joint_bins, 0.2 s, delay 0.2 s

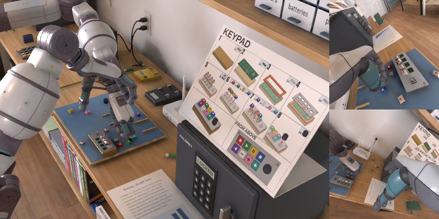R joints 12 78 68 122 88 -98 20, 498 -546 340, 0 0 -100, 100 0 0, 119, tips 21 -14 152, 30 130 154, 6 130 155. L joints 133 1 -104 95 83 -40 21, 597 -361 48, 0 0 -100, -20 98 0, 0, tips 24 -46 133, 27 -70 135, 9 -54 93. Torso joints 278. Camera 243 -1536 1018, 34 75 -57, 92 -40 1

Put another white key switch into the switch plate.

128 128 128 128 128 128 128 255 128 128 128 128 128 128 128 128 128 128 128 128 132 124 128 133 0 128 128 128 128 128 128 128 128 128 128
